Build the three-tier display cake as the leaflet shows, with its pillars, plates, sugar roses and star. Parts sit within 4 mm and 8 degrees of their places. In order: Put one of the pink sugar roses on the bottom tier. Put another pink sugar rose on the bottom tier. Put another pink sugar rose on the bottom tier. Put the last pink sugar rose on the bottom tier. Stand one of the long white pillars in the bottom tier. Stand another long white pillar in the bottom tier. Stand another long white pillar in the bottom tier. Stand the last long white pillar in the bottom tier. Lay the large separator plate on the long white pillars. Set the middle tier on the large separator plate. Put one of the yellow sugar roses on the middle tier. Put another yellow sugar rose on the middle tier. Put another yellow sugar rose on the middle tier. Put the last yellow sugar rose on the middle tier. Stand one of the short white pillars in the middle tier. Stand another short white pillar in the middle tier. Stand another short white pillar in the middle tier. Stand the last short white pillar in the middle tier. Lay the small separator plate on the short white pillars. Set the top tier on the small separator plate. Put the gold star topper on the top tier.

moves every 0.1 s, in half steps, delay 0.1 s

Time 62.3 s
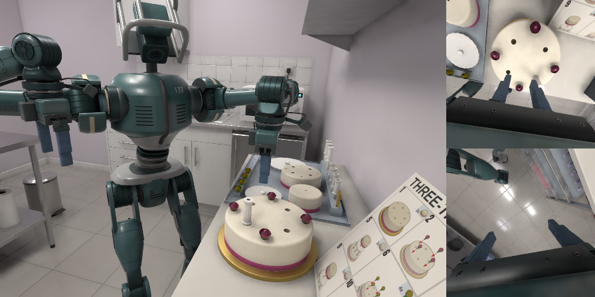C517 R410550376500600500575500434110e341522383 L531567394500600500474500403040e556518465

L567500583e534506589
L567500583e528506590
L567498583e521508590
L567498583e516510588
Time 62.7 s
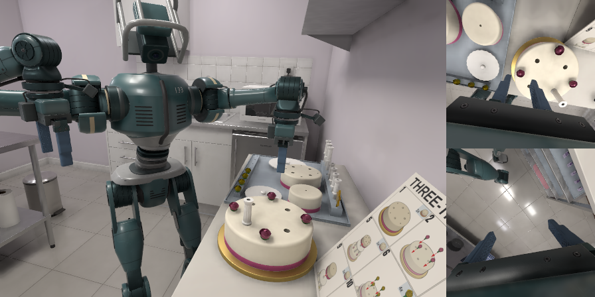C517 R410550377500600500575500434110e341522383 L546567412500600500474500403040e564520485

L567500585502502501500e510512586
L567500583e504510585
L567500583e499510581
L567500583e494512582
